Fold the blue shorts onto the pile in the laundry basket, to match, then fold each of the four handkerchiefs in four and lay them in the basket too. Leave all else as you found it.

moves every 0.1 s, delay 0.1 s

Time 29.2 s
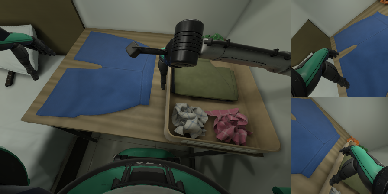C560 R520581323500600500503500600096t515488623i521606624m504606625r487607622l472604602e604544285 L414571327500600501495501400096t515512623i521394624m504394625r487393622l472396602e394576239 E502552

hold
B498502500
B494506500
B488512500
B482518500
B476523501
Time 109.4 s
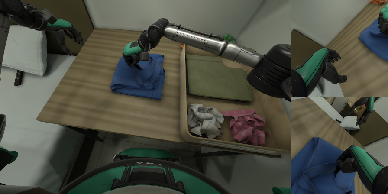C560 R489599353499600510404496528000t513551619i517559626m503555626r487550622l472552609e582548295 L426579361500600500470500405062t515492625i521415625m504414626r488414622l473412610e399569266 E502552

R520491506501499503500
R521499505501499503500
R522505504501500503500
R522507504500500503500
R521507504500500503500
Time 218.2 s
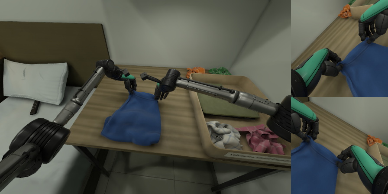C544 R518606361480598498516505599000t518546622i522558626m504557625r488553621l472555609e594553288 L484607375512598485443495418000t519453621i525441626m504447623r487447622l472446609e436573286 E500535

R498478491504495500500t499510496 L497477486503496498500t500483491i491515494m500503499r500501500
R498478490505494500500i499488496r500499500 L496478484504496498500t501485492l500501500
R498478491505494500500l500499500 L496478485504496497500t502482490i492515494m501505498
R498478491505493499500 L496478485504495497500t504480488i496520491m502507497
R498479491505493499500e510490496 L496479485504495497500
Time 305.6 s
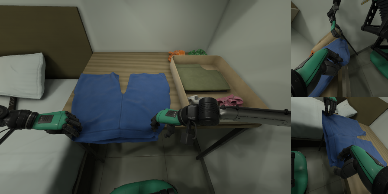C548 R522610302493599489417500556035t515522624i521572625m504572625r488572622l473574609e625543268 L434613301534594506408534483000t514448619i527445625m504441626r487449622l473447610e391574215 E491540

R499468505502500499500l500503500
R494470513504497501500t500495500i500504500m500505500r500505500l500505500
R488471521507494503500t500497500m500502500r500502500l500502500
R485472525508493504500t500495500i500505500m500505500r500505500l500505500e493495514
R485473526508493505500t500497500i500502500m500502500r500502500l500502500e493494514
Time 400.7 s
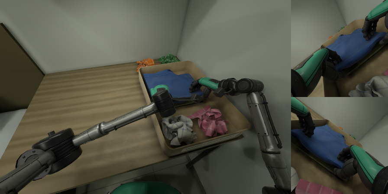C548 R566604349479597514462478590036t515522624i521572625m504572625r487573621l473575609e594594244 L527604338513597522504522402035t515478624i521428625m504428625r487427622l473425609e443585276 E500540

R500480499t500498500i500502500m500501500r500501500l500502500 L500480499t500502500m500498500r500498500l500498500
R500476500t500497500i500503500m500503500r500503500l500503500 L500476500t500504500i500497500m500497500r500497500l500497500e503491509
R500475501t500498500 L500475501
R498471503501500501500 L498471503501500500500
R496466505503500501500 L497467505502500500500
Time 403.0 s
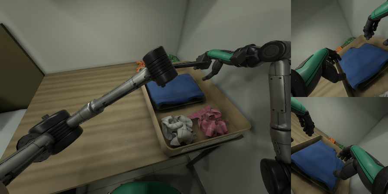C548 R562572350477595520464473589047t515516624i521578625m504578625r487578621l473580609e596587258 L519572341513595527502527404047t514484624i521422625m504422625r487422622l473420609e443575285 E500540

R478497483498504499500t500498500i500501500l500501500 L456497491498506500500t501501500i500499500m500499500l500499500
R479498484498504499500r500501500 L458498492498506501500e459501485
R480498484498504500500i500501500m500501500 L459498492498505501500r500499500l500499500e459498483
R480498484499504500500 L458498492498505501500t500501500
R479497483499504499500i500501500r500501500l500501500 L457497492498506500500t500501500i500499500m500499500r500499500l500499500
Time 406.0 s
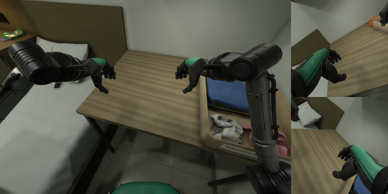C548 R538569331482597517479479595051t514514624i521580625m504580625r487580621l473583609e590591258 L471569331518597518480521404051t515486624i521420625m504420625r487420622l473417609e397571260 E500540

B493500516
B497500508
B498502510
B496504520
B493507531
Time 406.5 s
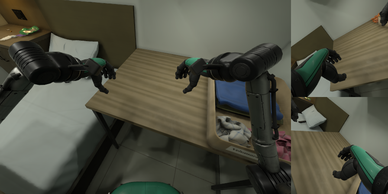C548 R538569331482597517479479596051t514514624i521580625m504580625r487580621l473583609e590591257 L471569331518597517480521404051t515486624i521420625m504420625r487420622l473417609e396571258 E500540

R498499498 B490508542
B487510551
B486511560
B484513567
B483514573
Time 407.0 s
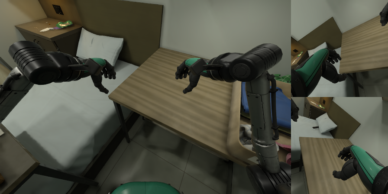C548 R538569331482597517479479595051t514514624i521580625m504580625r487580621l473583609e591591256 L471569331518597518480521404051t515486624i521420625m504420625r487420622l473417609e398571261 E500540

B481515577
B481515580
B480515582
B480515582
B480515580
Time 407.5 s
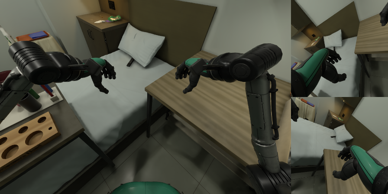C548 R539569331482597517479479595051t514514624i521580625m504580625r487580621l473583609e592591256 L471569331518597518480521404051t515486624i521420625m504420625r487420622l473417609e399571261 E500540

B482514577
B483513573
B484512567
B486512559
B488510551
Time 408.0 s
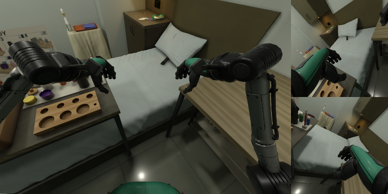C548 R539569331482597517479479595051t514514624i521580625m504580625r487580621l473583609e591591256 L471569331518597518480521404051t515486624i521420625m504420625r487420622l473417609e398571260 E500540

B490508542
B492506531
B495504520
B498502510
B500502507
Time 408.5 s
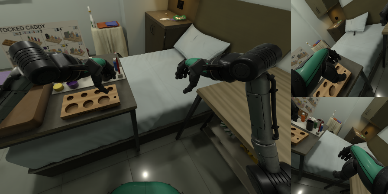C548 R539569331482597517479479595051t514514624i521580625m504580625r487580621l473583609e590591258 L471569331518597518480521404051t515486624i521420625m504420625r487420622l473417609e397571258 E500540

B500504512
B500507523
B500511534
B500514544
B500517553
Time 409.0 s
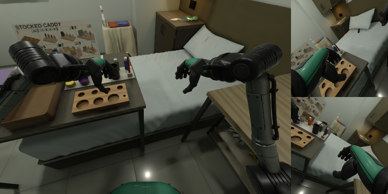C548 R538569331482597517479479595051t514514624i521580625m504580625r487580621l473583609e591591256 L471569331518597518480521404051t515486624i521420625m504420625r487420622l473417609e397571259 E500540

B500519562
B500521569
B499523574
B499525578
B499526580
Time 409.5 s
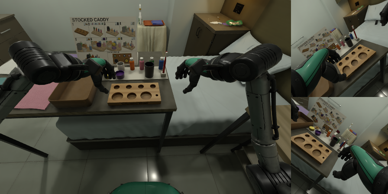C548 R538570331482597517479479596051t514514624i521580625m504580625r487580621l473583609e592591255 L471569331518597517480521404051t515486624i521420625m504420625r487420622l473417609e399571260 E500540

B499525581
B499525581
B499525579
B499524575
B499522569
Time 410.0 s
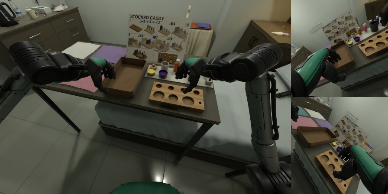C548 R538569331482597517479480596051t514514624i521580625m504580625r487580621l473583609e592591255 L471569331518597518480521404051t515486624i521420625m504420625r487420622l473417609e399571260 E500540

B500519563
B500517555
B500514546
B500511536
B500508526
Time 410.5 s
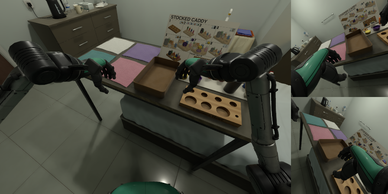C548 R539569331482597517479479595051t514514624i521580625m504580625r487580621l473583609e591591256 L471569331518597518480521404051t515486624i521420625m504420625r487420622l473417609e398571258 E500540

B500505514
hold
hold
hold
hold
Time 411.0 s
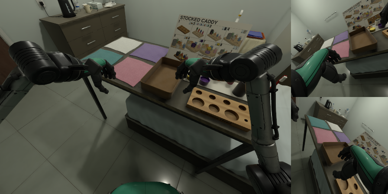C548 R538569331482597517479479595051t514514624i521580625m504580625r487580621l473583609e590591258 L471569331518597518480521404051t515486624i521420625m504420625r487420622l473417609e396571257 E500540

hold
E502499
E514490
E534475
E548464
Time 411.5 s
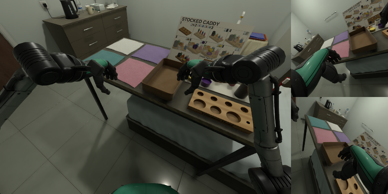C547 R541570330483597517481479596051t514514624i521580625m504580625r487580621l473583609e590592255 L473570331518597517478521405051t515486624i521420625m504420625r487420622l473417609e397572260 E501539

E544467
hold
hold
hold
hold
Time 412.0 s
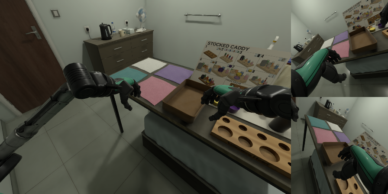C540 R558573321486597520498479598051t514514624i521580625m504580625r487580621l473583609e594595239 L491572334521597514462521410051t515486624i521420625m504420625r487420622l473417609e404574276 E511532

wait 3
B501502500
B502506498
B505511495
B507517493
B510523491
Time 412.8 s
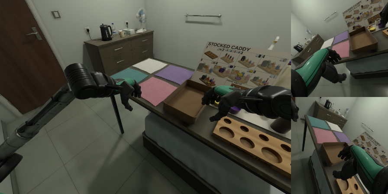C539 R558573321486597520498479598051t514514624i521580625m504580625r487580621l473583609e593595239 L491572334521597514462521410051t515486624i521420625m504420625r487420622l473417609e403575277 E512531

B512528488
B515533485
B517538483
B519543482
B521547480
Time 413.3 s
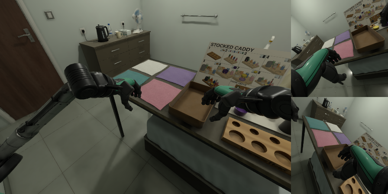C539 R558573321486597520498479598051t514514624i521580625m504580625r487580621l473583609e593595239 L491572334521597514462521410051t515486624i521420625m504420625r487420622l473417609e403575277 E512531

B523552478
B525555476
B526558475
B528561474
B529564473
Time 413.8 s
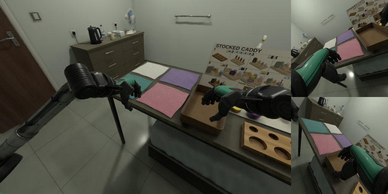C540 R558573321486597520498479598051t514514624i521580625m504580625r487580621l473583609e594595238 L491572334521597514462521410051t515486624i521420625m504420625r487420622l473417609e404575276 E512531

B530566472
B530567471
B531568470
B531569470
B531569471
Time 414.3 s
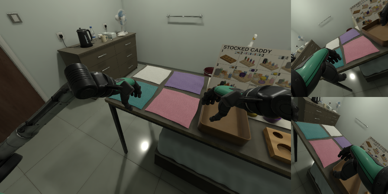C540 R558573321486597520498479598051t514514624i521580625m504580625r487580621l473583609e594595239 L491572334521597514462521410051t515486624i521420625m504420625r487420622l473417609e404575276 E512531

B531569471
B531568471
B531566471
B530564472
B528562473
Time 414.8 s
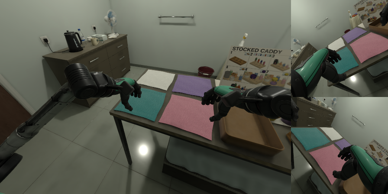C540 R558572321486597520498479598051t514514624i521580625m504580625r487580621l473583609e594595238 L492572334521597514462521410051t515486624i521420625m504420625r487420622l473417609e404574276 E512531

B526559475
B525556476
B524553478
B522549479
B520545481
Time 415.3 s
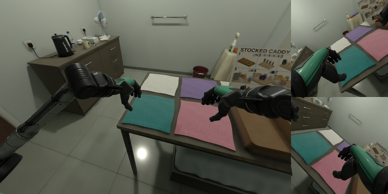C540 R558573321486597520498479598051t514514624i521580625m504580625r487580621l473583609e594595238 L491572334521597514462521410051t515486624i521420625m504420625r487420622l473417609e404575276 E511531

B517540483
B515535485
B513529487
B511524490
B508519492
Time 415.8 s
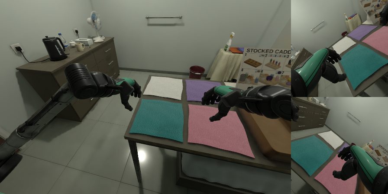C540 R558573321486597520498479598051t514514624i521580625m504580625r487580621l473583609e594595238 L492572334521597514462521410051t515486624i521420625m504420625r487420622l473417609e404574276 E511531

B505513494
B503507497
hold
hold
hold
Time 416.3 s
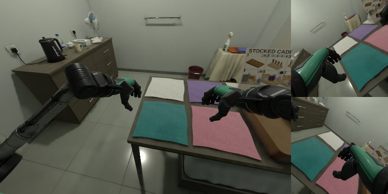C540 R558573321486597520498479598051t514514624i521580625m504580625r487580621l473583609e594595238 L491572334521597514462521410051t515486624i521420625m504420625r487420622l473417609e404574276 E511531

hold
hold
E494505
E476518
E457532
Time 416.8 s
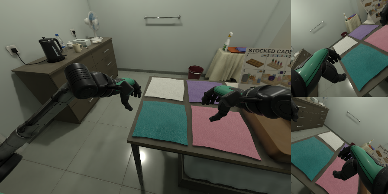C540 R558573321486597520497479598051t514514624i521580625m504580625r487580621l473583609e594594239 L491572334521597514462521410051t515486624i521420625m504420625r487420622l473417609e404574276 E511532

E451536
E464527
hold
hold
hold
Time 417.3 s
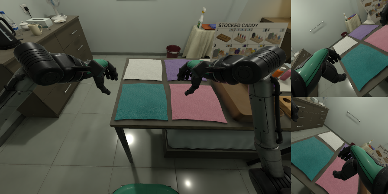C548 R539570331482597517479479596051t514514624i521580625m504580625r487580621l473583609e590591257 L472569331518597517480521404051t515486624i521420625m504420625r487420622l473417609e397571258 E500540

hold
hold
hold
R494512498499500499500 L501512497499500501500
R487525495497500497500 L502525495497501503500
R483531494497500496500 L503531494496501504500
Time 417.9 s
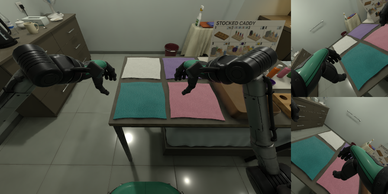C548 R537573331483597516478481596051t514514624i521580625m504580625r487580621l473583609e590592257 L471573330517597516480520404051t515486624i521420625m504420625r487420622l473417609e396572257 E500540

R484530495497499496500 L503530495497501504500
R485530495497499497500 L503530494497501504500
R484530494497500497500 L503530494497500504500
R484530494497500496500 L502530494497500503500
R484530494497500496500 L502530494497501503500
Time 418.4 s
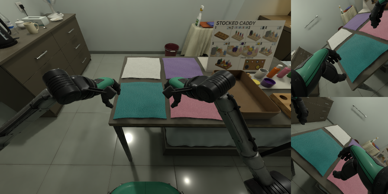C548 R529589328490599510477488597051t514514624i521580625m504580625r487580621l473583609e588595251 L472589327510599510478512403051t515486624i521420625m504420625r487420622l473417609e397575253 E500540

R484529494497499497500 L503530494496501504500
R485528495497499497500 L503528495497501504500
R491518497498500498500 L502518497498500502500
hold
hold
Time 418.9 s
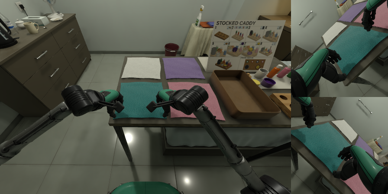C548 R522602325495600505476494597052t514514624i521580625m504580625r487580621l473583609e585597248 L473602324505600505476506403051t515486624i521420625m504420625r487420622l473417609e398578250 E500540

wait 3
L500499500
hold
L500499500
hold
hold
R500506500 L500506500
R500512500 L500512499
R499515499 L500515499
